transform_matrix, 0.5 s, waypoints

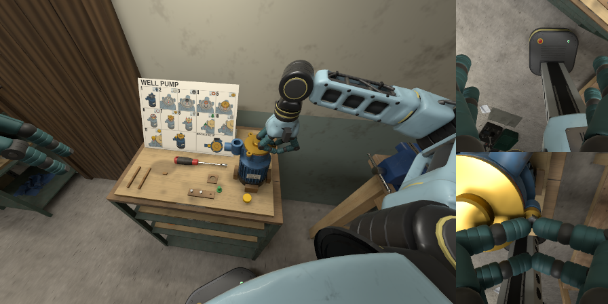R 376 -305 1008, 0 0 -100, -43 -90 0, 0, tips 19 -8 109, 19 8 109, -19 6 108, -19 -6 108. L 362 196 1205, 0 0 -100, 0 -100 0, 112, tips 19 66 131, 19 -66 131, -19 -66 131, -19 66 131. Base. Head -24 49. Camera 123 -32 1392, 60 -27 -75, -41 -91 0
right matrix: 0.903 -0.430 0.002 0.376 -0.430 -0.903 -0.003 -0.305 0.003 0.002 -1.000 1.008; gripper: 0.000; thumb: 0.019 -0.008 0.109; index: 0.019 0.008 0.109; middle: -0.019 0.006 0.108; ring: -0.019 -0.006 0.108
left matrix: 1.000 0.002 -0.002 0.362 0.002 -1.000 -0.001 0.196 -0.002 0.001 -1.000 1.205; gripper: 0.112; thumb: 0.019 0.066 0.131; index: 0.019 -0.066 0.131; middle: -0.019 -0.066 0.131; ring: -0.019 0.066 0.131
base: 0.000 0.000 0.000
head: -0.421 0.850

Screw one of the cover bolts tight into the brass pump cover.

right matrix: 0.822 0.569 0.002 0.378 0.569 -0.822 0.001 -0.325 0.002 0.000 -1.000 1.007; gripper: 0.012; thumb: 0.019 -0.014 0.109; index: 0.019 0.014 0.109; middle: -0.019 0.013 0.109; ring: -0.019 -0.013 0.108
